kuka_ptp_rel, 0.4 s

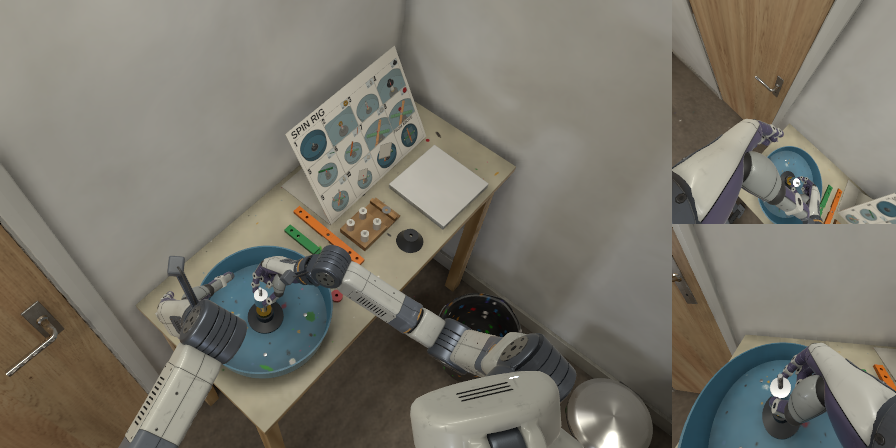R joints 24 13 -15 94 29 -65 39, 638 -107 132, 10 58 -81, 99 -17 0, 15, tips 16 25 124, 16 65 125, 7 45 63, -10 43 56, -22 42 51. L joints 113 36 -86 108 -103 83 -30, 577 52 493, 38 -67 -63, -56 -71 42, 96, tips 15 12 123, 21 -106 124, 4 -106 125, -13 -107 122, -28 -104 102. Torso joints 767. Camera 88 241 1470, 35 -39 -85, -74 -67 0

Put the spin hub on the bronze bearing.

R: PTP_REL {A1 -0.06, A2 -0.02, A3 -0.02, A4 -0.27, A5 0.03, A6 0.29, A7 -0.14}
R: GRIP(0.0)
L: PTP_REL {A1 0.03, A2 -0.05, A3 0.01, A4 -0.08, A5 0.04, A6 0.02, A7 -0.04}
